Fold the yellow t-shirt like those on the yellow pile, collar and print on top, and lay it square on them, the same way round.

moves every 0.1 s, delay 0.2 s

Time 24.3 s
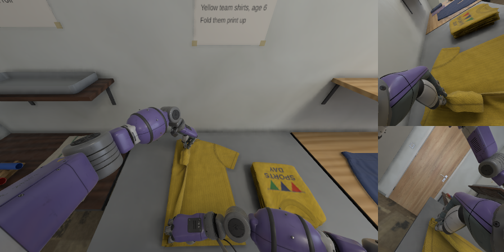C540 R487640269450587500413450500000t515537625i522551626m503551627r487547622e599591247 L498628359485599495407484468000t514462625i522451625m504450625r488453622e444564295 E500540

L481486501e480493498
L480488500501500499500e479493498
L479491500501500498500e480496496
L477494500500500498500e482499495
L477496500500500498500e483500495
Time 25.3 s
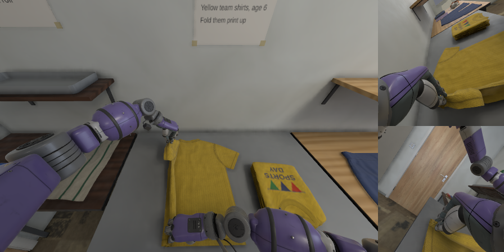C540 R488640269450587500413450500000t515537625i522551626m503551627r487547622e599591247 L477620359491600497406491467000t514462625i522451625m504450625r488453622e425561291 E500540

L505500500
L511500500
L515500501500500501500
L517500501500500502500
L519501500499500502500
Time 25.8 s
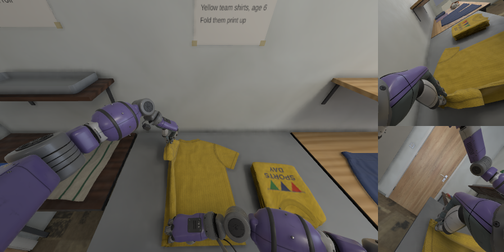C540 R488640269450587500413450500000t515537625i522551626m503551627r487547622e599591247 L479620359491600497406490468000t514462625i522451625m504450625r488453622e426561291 E500540

L518503500
L518504500500500501500
L519506499500500502500
L518507499
L517509500500500501500
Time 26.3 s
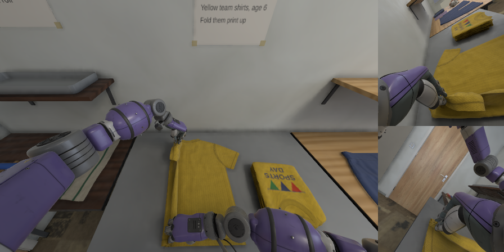C540 R488640269450587500413450500000t515537625i522551626m503551627r487547622e599591247 L490622359488599496406487468000t514462625i522451625m504450625r488453622e434562294 E500540

L516511500499500501500
L514512500
L513513500500500501500
L512514499500500502500
L511515499
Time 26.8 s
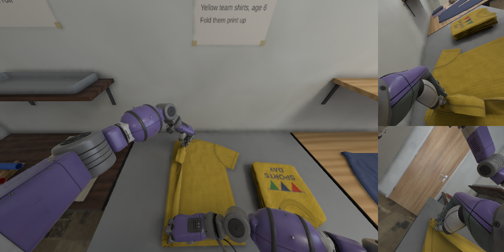C540 R488640269450587500413450500000t515537625i522551626m503551627r487547622e599591247 L498628359486599495407485468000t514462625i522451625m504450625r488453622e443564295 E500540

L509516500
L507517500
L506517500500500501500
L505515500
L503511500
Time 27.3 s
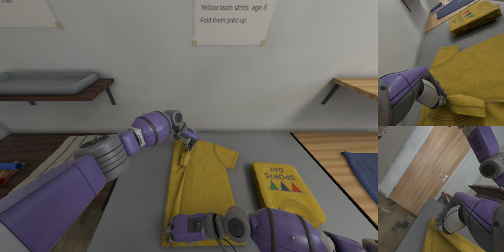C540 R488640269450587500413450500000t515537625i522551626m503551627r487547622e599591247 L503637359484599494407483468000t514462625i522451625m504450625r488453622e453567294 E500540

L502508500
hold
L501501501
hold
L500500500
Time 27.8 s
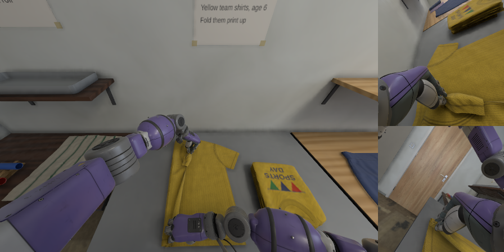C540 R488640269450587500413450500000t515537625i522551626m503551627r487547622e599591247 L504640359484599494407483468000t514462625i522451625m504450625r488453622e456568294 E500540

hold
hold
R502500500t505542477m502484491
R503500500t504530486i498486493m501493494r499506500 L501500500t505472487i498513494m501504496r499494501
R503500499500500498500t501504496i499506499m500509498r499516501e503496504 Lt502497497i499494500m500490499r499486501
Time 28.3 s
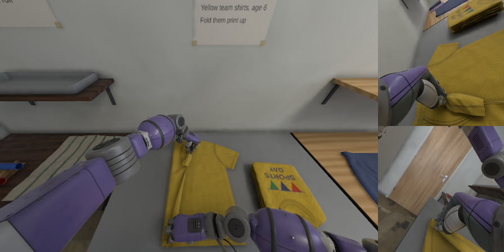C540 R488640269450587500413450500000t515537625i522551626m503551627r487547622e599591247 L504640359484599494407483468000t514462625i522451625m504450625r488453622e457568294 E500540

R503500499500500496500t500486499i499518500m500517499r500524500e502495506 L501500500t501514500i499481501m500486500r500478500
R502499500500500496500t500478501i497521500m501523501r500519500 L501500500500500499500t501519500i496478500m500481500r500485499
R502499500500500495500t500478501i498519499m501516500r501511499 L501500500501500498500t501519501i498480499r501492499
R502500500500499494500t500491500i498508499r501505499 L501500500501499498500t500508500i498491499m500492500r501494499
R502500500500500494500t500499500i499502500m500502500 L502500500501498498500t500501500i499498500m500498500
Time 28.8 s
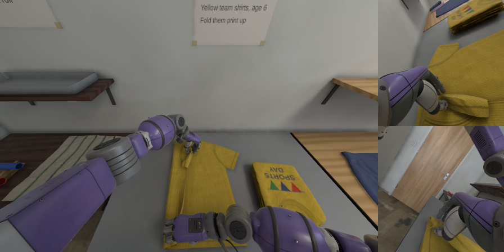C540 R489640269455589500411455500030t515524624i522569626m504569626r487570622e600589249 L504640359485599494407484468027t515474624i522433626m504432625r487433622e457568294 E500540

R503499501500500494500r500501500 L504500500501498497500r500497500
R505499500500500493500 L505500499501498496500e491501500
R508500500500500494500m500499500 L507500498501498496500e490502499
R511500500500500495500 L509500497502497496500e493504498
R514499501500500495500 L513499497502496495500e495505497
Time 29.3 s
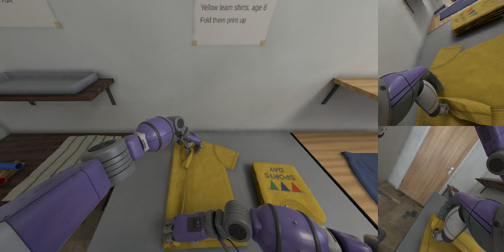C540 R492640269467594500406467500038t515520624i521573625m504574626r487573622e600589248 L507640358491600496407490464035t515478624i521428625m504428625r488428622e452569293 E500540

R516498500500500496500 L514499497502496496500
R518498500500500496500 L516499496502497496500
R519497500500500495500 L516496495502498496500
R520495500500500496500 L514495495
R520493501500501497500 L510493495500499499500
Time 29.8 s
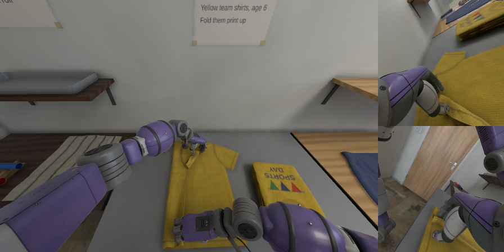C540 R502639269475597500403475500038t515520624i521573625m504573626r487573622e605584247 L515639357499600500409499458035t515478624i521428625m504428625r488428622e450572292 E500540

R520492501500501497500 L509492495
R521492502500501496500 L507492495
R521491503500501496500 L507491495
R522491503500501497500 L506491495
R523492504500502497500 L505491494
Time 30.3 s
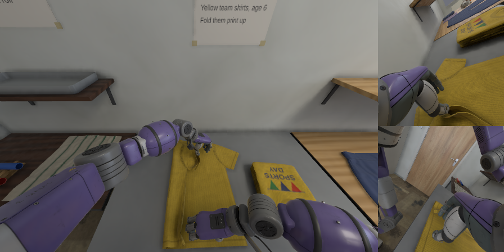C540 R513635270481598500402481502038t515520624i521573625m504573626r487573622e613575245 L520635354500600500410500457035t515478624i521428625m504428625r488428622e449571292 E500540

R524491505500502497500 L504491493500501500500
R524491506499502496500 L503491493
R525491507499503496500 L502490493
R526490508500503497500 L501490492
R526490509500503497500 L500490491500501500500
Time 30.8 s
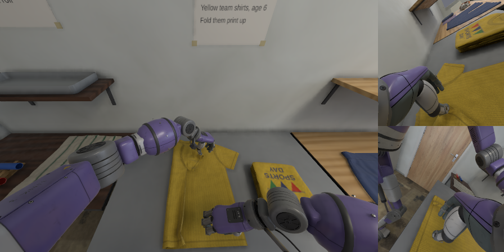C540 R527630273488599501401488506038t515520624i521573625m504573626r487573622e620564241 L522630350500600500409500458035t515478624i521428625m504428625r488428622e446569293 E500540

R527490511499503497500 L499490490
R527490511499503497500 L498490491499501500500e490494502
R527489512500504497500 L498489491499502500500
R529489512500504496500 L497489490
R528490513500504496500 L497489489500501500500
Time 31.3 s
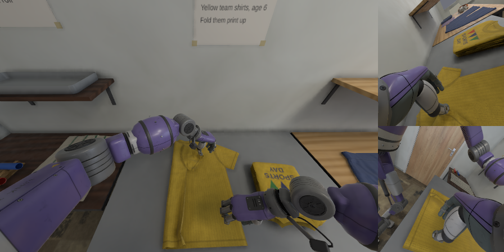C540 R542624278493600501401493513038t515520624i521573625m504573626r487573622e625552236 L521624345500600500408500460035t515478624i521428625m504428625r488428622e440567293 E500540

R529490514499504497500 L496489489500501500500
R530489514499504497500 L497489489500502500500
R528489513499504497500 L497489490
R516494507 L498493494
R505498502500501499500
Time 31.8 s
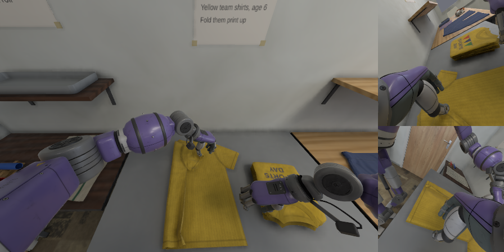C540 R557619285499600500402499519038t515520624i521573625m504573626r487573622e627544233 L520618340500600500407500462035t515478624i521428625m504428625r488428622e435565293 E500540

hold
R500500500
R500500501
R501500504 L501501496500501500500
R502500508 L502501492
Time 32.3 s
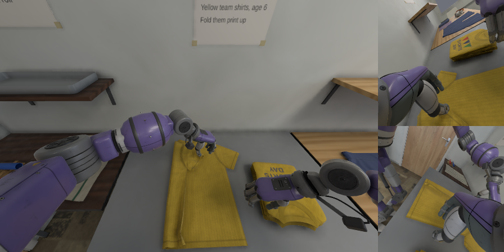C540 R560617286500600500402500521038t515520624i521573625m504573626r487573622e627542232 L519617339500600500407500462035t515478624i521428625m504428625r488428622e434565293 E500540

R504500512500501500500 L502501488500501500500
R506499517500502500500 L503501484500502500500
R507499521500502500500 L505502479500502500500
R507499524500502500500 L506502476500503500500
R508499527500503500500 L506503473499503500500e495502497
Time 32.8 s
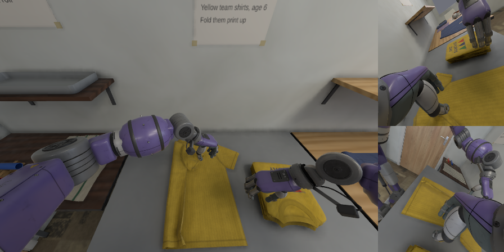C540 R562617293500600500403500523038t515520624i521573625m504573626r487573622e626544234 L521618332500600500406500465035t515478624i521428625m504428625r488428622e432566292 E500540

R508500528501503500500 L507503472499503500500e496502498
R507500529501502500500e495509516 L508502472500503500500e498503498
R506500528500502500500 L507503473500504500500
R505500529500503499500 L508502473500504500500
R504502528500503499500 L508503474500504500500
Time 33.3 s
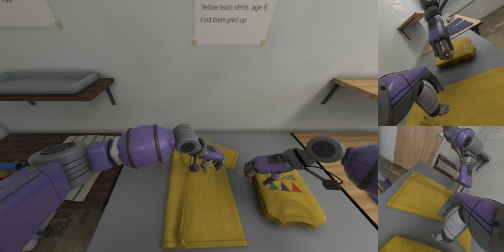C540 R566617309499600500404500527038t515520624i521573625m504573626r487573622e623551243 L525619316500600500404500471035t515478624i521428625m504428625r488428622e430568290 E500540

R504501530501502500500 L509503473500504500500
R502502530501502500500 L510503473499504500500
R500503531500503500500 L511504473499505500500
R499504531500503500500 L511504473500505500500
R499506530 L510504474500505500500
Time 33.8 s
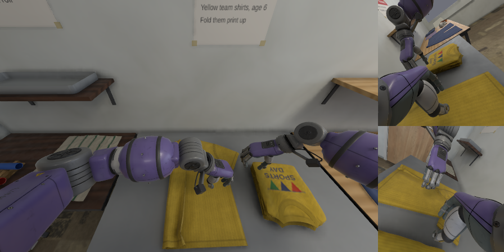C540 R567618326499600499405500532038t515520624i521573625m504573626r487573622e617558254 L530621301500600500402500479035t515478624i521428625m504428625r488428622e432572289 E500540

R498507530501502499500 L511506474500505500500
R497508529 L511507475500505500500
R496509528500502500500 L511507476500505500500
R496511527500502500500 L510509477500505500500e510506498
R495514526 L510512477500505500500e510507497
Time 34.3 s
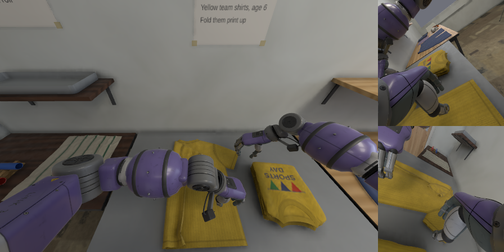C540 R566622342500600499406500535038t515520624i521573625m504573626r487573622e608564267 L536624287500600500401500488035t515478624i521428625m504428625r488428622e437577287 E500540

R495516524501501499500 L510513478499504500500e510510496
R496518521 L508515480499504500500e509511494
R496519520501501500500 L507517481500504500500e507511493
R496520517 L506518483500503499500e506511493
R497520512 L505518485500503500500e505511493
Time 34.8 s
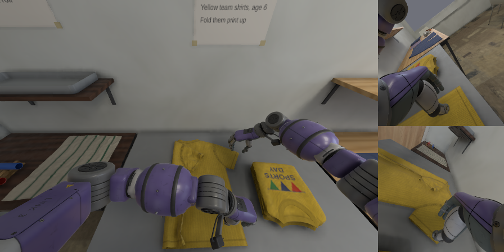C540 R564631355500600500407500537038t515520624i521573625m504573626r487573622e594568278 L541632276500600500400500496035t515478624i521428625m504428625r488428622e443582285 E500540

R498517509 L504514489e505508494
R498514508 L503512491500501500500
R498510505 L501508494
L500504497500501500500
R500501501
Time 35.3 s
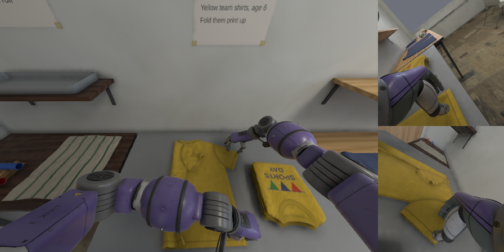C540 R562640360500600500407500537038t515520624i521573625m504573626r487573622e583570285 L543639270500600500400500499035t515478624i521428625m504428625r488428622e445586281 E500540

hold
hold
R500501500 L500502500
R500503499 L500503500
R500504499 L500504500
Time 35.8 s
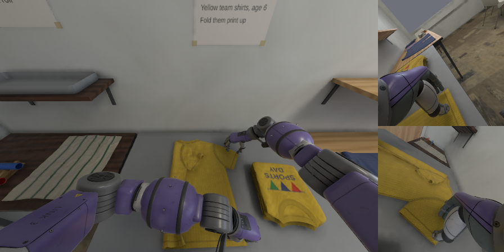C540 R562640360500600500407500537038t515520624i521573625m504573626r487573622e582570285 L543640269500600500400500500035t515478624i521428625m504428625r488428622e445586281 E500540

R500505500 L500504500
R500505500 L500505500
R500505500 L500505500
R500505500 L500505500
R500505500 L500505499
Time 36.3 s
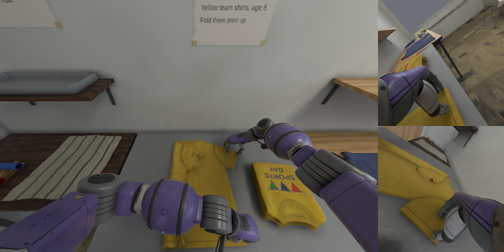C540 R562643360500600500407500537038t515520624i521573625m504573626r487573622e580570286 L543643269500600500400500500035t515478624i521428625m504428625r488428622e445587281 E500540

R500504500 L500504499
R500503500 L501503500
hold
hold
hold
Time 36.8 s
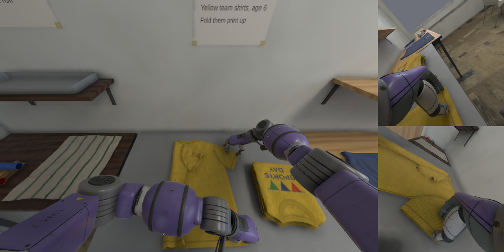C540 R562644360500600500407500537038t515520624i521573625m504573625r487573622e578571287 L543644269500600500400500500035t515478624i521429625m504428625r488428622e446588280 E500540

R498503500t500505500i500495500m500495500r500495500 L498501500t500496500i500504500m500504500r500505500
R497503501 L497502500
R496503501i500495500m500495500r500495500 L497502500t500496500i500505500m500504500r500505500
R496503501t500505500i500494500m500495500r500495500 L497501501t500496500i500504500m500504500r500505500
R496503501t500505500i500495500m500495500r500495500 L497501501i500504500m500504500r500505500
R496503501t500505500i500495500m500495500r500495500 L496502501t500497500i500505500m500504500r500505500
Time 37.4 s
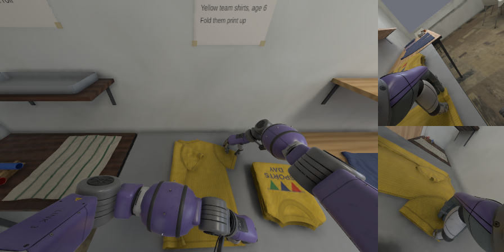C540 R561644361500600500407500537027t515524625i521567625m504566625r487567622e577570287 L542644269500600500400500500026t515474624i521434625m504433625r488434622e444588280 E500540

R496503501t500505500i500495500m500495500r500495500 L496502501t500496500i500505500m500504500r500505500
R495503501t500506500i500495500m500495500r500495500 L497501501i500505500m500504500r500505500
R495503501i500495500m500495500r500495500 L497501501t500497500i500505500m500504500r500505500
R496503501t500506500i500495500m500495500r500495500 L497502501t500497500i500505500m500504500r500505500
R496503501t500506500i500495500m500495500r500495500 L497502500t500497500i500505500m500504500r500505500
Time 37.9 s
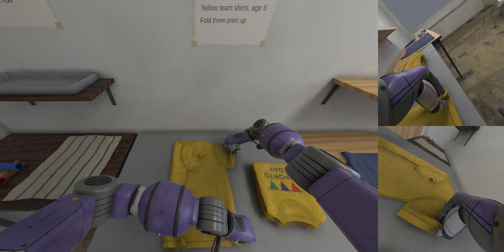C540 R559644361500600500407500537012t515531625i521558625m504558625r487559622e575570288 L540644269500600500400500500014t515469624i521441625m504439625r488442622e443588280 E500540

R496503501t500506500i500495500m500495500r500494500 Lt500497500i500505500m500504500r500505500
R497503501t501507500i500495500m500495500r500494500 L498502501t500497500i500505500m500504500r500505500
Rt501507499i500494499m500495500r500494500 Lt500496501i500505500m500504501r500506500
Rt500503499i500494499m500495500r500494500 Lt500496500i500506499m500504500r500505500
Rt501512497m500498499 Lt500495500i500506498m500505500
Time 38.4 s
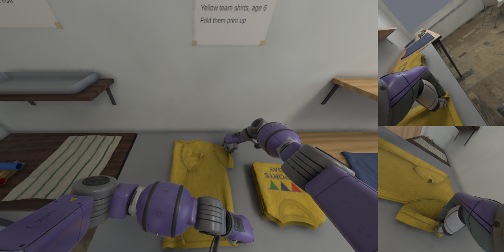C540 R557644362500600500407500537002t515535626i521552626m504551626r487551622e574570289 L540644269500600500400500500004t515465624i521447626m504445625r487450622e442588280 E500540

Rt503527490i498487494m500494496 Lt500493499m500505499
Rt505540481i497480490m501490494 Lt500497500m500505500
Rt506543477i498476488m501488493 Lt500495499i500502500m500501500
Lt502481493i499510496m500505497
Lt504466485i498519492m501509495
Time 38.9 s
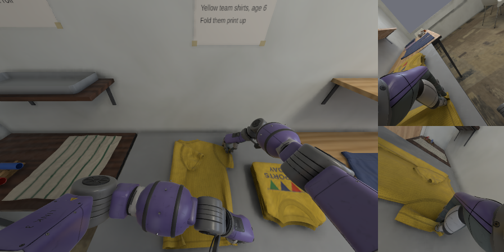C540 R557644362500600500407500537000t515537625i521551626m506551626r487547622e573570289 L540644269500600500400500500000t515464626i521449626m504449626r487453622e442588280 E500540

Rt505543477m499487493 Lt506458477i497524488m501512493
L500502500
hold
Rt506543477i498474487
Rm503489494 Lt506457477i497524488m501513494
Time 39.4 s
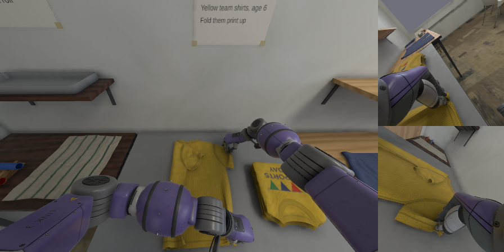C540 R557644362500600500407500537000t515538625i521552626m503549625r487547622e573570289 L540644269500600500400500500000t515463625i521450625m504450625r487453622e442588280 E500540

hold
hold
Rm503489494 Li497524487
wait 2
Li497524487
L499502500
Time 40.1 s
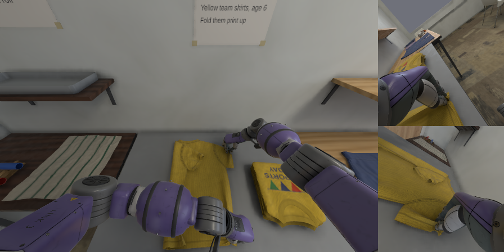C540 R557644362500600500407500537000t516539625i521552626m505549625r487547622e573570289 L540644269500600500400500500000t515463625i521450626m505451625r487453622e442588280 E500540

hold
R500502499
R500500498 L499501500500500499500
R500498499i497473486 L499500500
R500495499499500499500 L499500500500500499500
R499491500 L499499500500500498500
R499489500 L499497500500500497500
